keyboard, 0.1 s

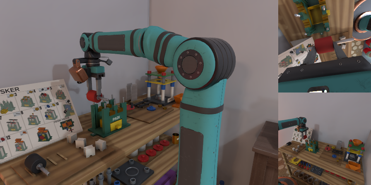R -211 229 878, 0 100 0, 77 0 -64, 56. Base. Camera 464, 0 26 97, 100 0 0

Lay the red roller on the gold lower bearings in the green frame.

> d12 r6 w20 x10
